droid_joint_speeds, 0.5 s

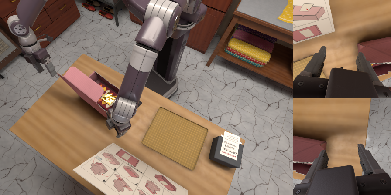R joints -2 75 -5 49 17 51 -35, 672 -117 983, 18 23 -96, 46 -88 -13, 69. L joints 20 49 29 51 20 44 -44, 600 329 986, 24 -17 -96, -19 -97 13, 70. Torso joints 814. Base. Camera 627 537 1656, -29 -29 -91, -73 68 1

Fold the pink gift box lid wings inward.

[-0.04, -0.40, 0.22, 0.57, 0.11, -0.37, -0.09, 0.26, -0.03, -0.34, 0.25, 0.33, 0.11, -0.23, -0.10, 0.26, 0.000, 0.000, 0.000, 0.000]
